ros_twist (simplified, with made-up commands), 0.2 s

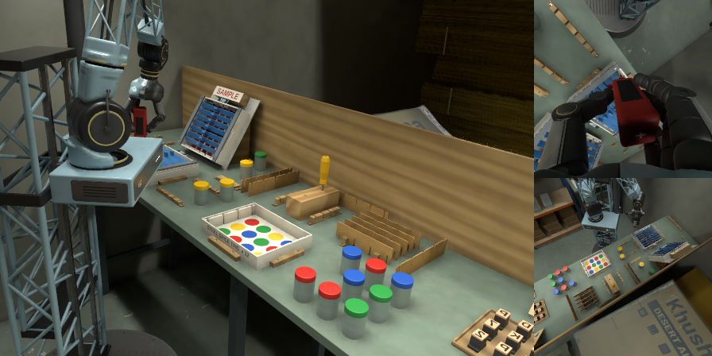R 61 417 234, -17 2 -98, -98 0 17, 36, tips 0 -25 174, 30 25 178, 0 34 179, -30 -2 174. Base. Camera 480 -1136 672, 2 93 -37, 100 0 6

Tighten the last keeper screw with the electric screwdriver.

twist: {linear: {x: 0.000, y: 0.000, z: 0.000}, angular: {x: 0.00, y: 0.00, z: 0.00}}
gripper: {position: 0.021}
thumb: {thumb_x: 0.000, thumb_y: 0.000, thumb_z: 0.000}
index: {index_x: 0.000, index_y: 0.000, index_z: 0.000}
middle: {middle_x: 0.000, middle_y: 0.000, middle_z: 0.000}
ring: {ring_x: 0.000, ring_y: 0.000, ring_z: 0.000}
cmd_vel: {linear: {x: 0.000, y: 0.000}, angular: {z: 0.00}}
